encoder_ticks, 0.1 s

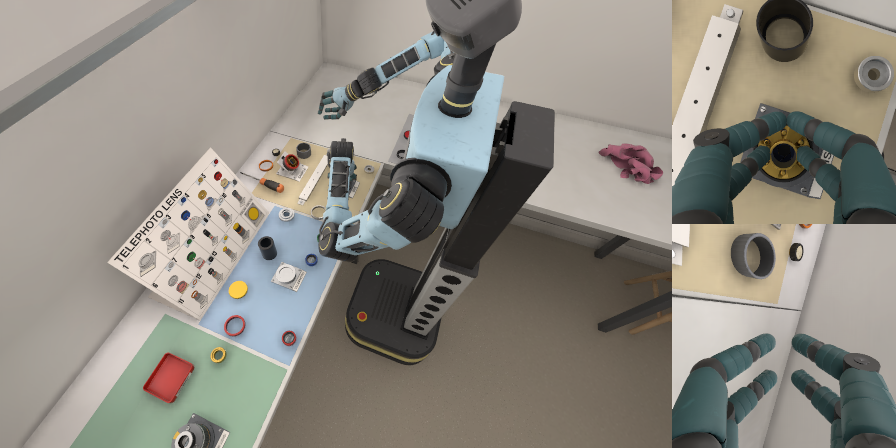R joints 66 88 -94 124 -155 33 -125, 500 -341 160, 74 8 -67, 64 24 73, 13, tips 19 -15 131, 19 14 131, -19 14 131, -19 -14 131. L joints 30 2 -70 92 29 -75 90, 352 -155 46, 13 -40 -91, -95 -30 0, 0, tips 19 10 128, 19 -6 127, -19 -19 131, -19 19 131. Torso joints 785. Base. Camera 70 616 937, 21 -52 -83, -93 -37 0
2800,3053,974,3454,290,2425,629,13,19,-15,131,19,14,131,-19,14,131,-19,-14,131,2394,2072,1253,3094,2382,1195,3069,0,19,10,128,19,-6,127,-19,-19,131,-19,19,131,785,0,0,2048

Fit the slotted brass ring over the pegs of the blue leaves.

2800,3053,974,3454,290,2425,629,13,19,-15,131,19,15,131,-19,15,131,-19,-15,131,2391,2074,1252,3092,2381,1199,3068,4,19,13,129,19,-10,128,-19,-8,127,-19,9,127,785,0,0,2048
